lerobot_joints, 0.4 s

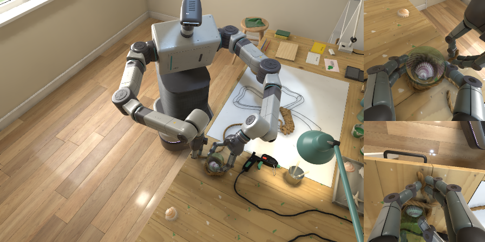R joints 109 26 -72 67 -101 101 75, 736 -119 25, 1 1 -100, -81 58 0, 5, tips 0 -14 147, 12 9 148, -12 7 148. L joints 113 17 -92 51 -51 57 -149, 819 -63 62, 13 -72 -68, -99 -17 0, 66, tips 0 43 145, 12 -39 146, -12 -40 147. Torso joints 54. Camera 1262 -301 945, -62 14 -77, 26 96 -4
{"right_j1.pos": 109.1, "right_j2.pos": 26.1, "right_j3.pos": -72.3, "right_j4.pos": 67.4, "right_j5.pos": -100.9, "right_j6.pos": 100.6, "right_j7.pos": 74.9, "right_grip.pos": 4, "right_thumb_x.pos": 0.0, "right_thumb_y.pos": -14.3, "right_thumb_z.pos": 146.8, "right_index_x.pos": 11.5, "right_index_y.pos": 8.6, "right_index_z.pos": 147.9, "right_middle_x.pos": -11.5, "right_middle_y.pos": 6.7, "right_middle_z.pos": 147.6, "left_j1.pos": 112.9, "left_j2.pos": 17.2, "left_j3.pos": -91.5, "left_j4.pos": 50.7, "left_j5.pos": -51.1, "left_j6.pos": 57.4, "left_j7.pos": -149.4, "left_grip.pos": 52, "left_thumb_x.pos": 0.0, "left_thumb_y.pos": 43.4, "left_thumb_z.pos": 145.4, "left_index_x.pos": 11.5, "left_index_y.pos": -38.9, "left_index_z.pos": 146.4, "left_middle_x.pos": -11.5, "left_middle_y.pos": -39.7, "left_middle_z.pos": 146.5, "t1.pos": 54.0}

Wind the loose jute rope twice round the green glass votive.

{"right_j1.pos": 109.2, "right_j2.pos": 26.5, "right_j3.pos": -72.0, "right_j4.pos": 64.2, "right_j5.pos": -100.6, "right_j6.pos": 97.6, "right_j7.pos": 54.4, "right_grip.pos": 0, "right_thumb_x.pos": 0.0, "right_thumb_y.pos": -5.2, "right_thumb_z.pos": 143.2, "right_index_x.pos": 11.5, "right_index_y.pos": 1.6, "right_index_z.pos": 144.7, "right_middle_x.pos": -11.5, "right_middle_y.pos": 0.2, "right_middle_z.pos": 144.6, "left_j1.pos": 112.9, "left_j2.pos": 17.2, "left_j3.pos": -91.5, "left_j4.pos": 50.7, "left_j5.pos": -51.1, "left_j6.pos": 57.4, "left_j7.pos": -149.5, "left_grip.pos": 40, "left_thumb_x.pos": 0.0, "left_thumb_y.pos": 26.3, "left_thumb_z.pos": 143.5, "left_index_x.pos": 11.5, "left_index_y.pos": -26.4, "left_index_z.pos": 144.5, "left_middle_x.pos": -11.5, "left_middle_y.pos": -26.2, "left_middle_z.pos": 144.6, "t1.pos": 54.0}
